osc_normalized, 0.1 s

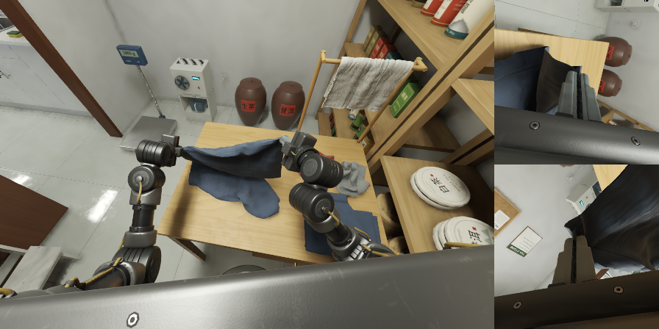R 532 -173 1109, 90 17 -41, -44 38 -81, 2. L 636 227 992, 70 -3 -71, 68 -27 69, 3. Base. Head -6 54. Camera 123 -7 1558, 58 -6 -81, -10 -100 0

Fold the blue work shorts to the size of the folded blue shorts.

[0.005, 0.000, -0.021, 0.000, 0.014, 0.000, 0.99, -0.002, 0.001, -0.022, 0.000, 0.000, 0.000, 1.00, 0.000, 0.000, 0.000, 0.000, 0.000]
